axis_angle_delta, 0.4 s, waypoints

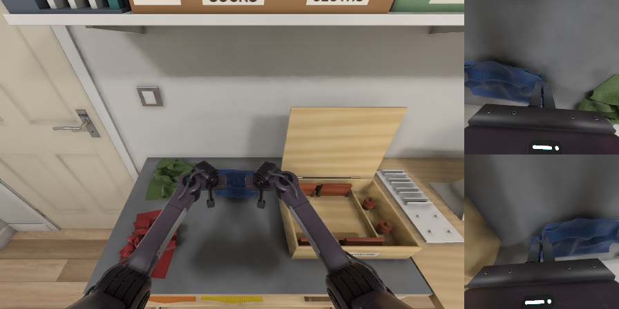R 651 -102 834, 41 5 -91, 0 100 6, 5. L 652 71 836, 40 -7 -91, 1 100 -7, 3. Base. Head 0 42. Camera 142 0 1499, 74 0 -67, 0 -100 0

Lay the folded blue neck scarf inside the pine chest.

right position: -0.9 0.0 3.9; rotation: 0.01 -1.00 0.00 3.8; gripper: 0.0
left position: -1.0 0.0 3.9; rotation: 0.01 -0.99 0.11 3.9; gripper: 0.1
base: 0.0 0.0 0.0
